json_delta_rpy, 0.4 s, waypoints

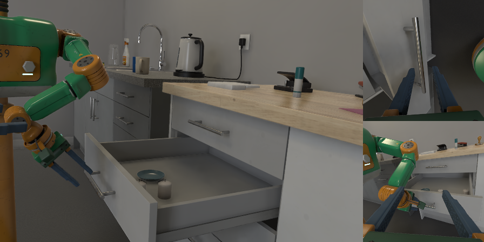R 344 -102 259, -12 99 -7, 96 9 -26, 80. L 247 117 62, 8 67 -73, -27 -70 -67, 36. Camera 980 -340 383, -64 75 -18, 75 66 6

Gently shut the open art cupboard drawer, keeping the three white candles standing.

{"right": {"rotation": {"roll": -0.1, "pitch": -0.1, "yaw": 0.0}}, "left": {"position": {"x": 7.9, "y": 16.0, "z": -14.1}}}
